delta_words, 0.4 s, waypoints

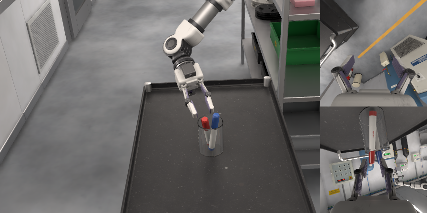R 61 633 1025, 25 47 -85, 97 -14 21, 34. L 474 436 424, 0 100 0, 67 0 -75, 96. Camera 1613, -4 51 86, 100 8 0

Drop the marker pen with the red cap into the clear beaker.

R left 11 up 60 away 35 tipaway 0 L right 0 tipaway 0
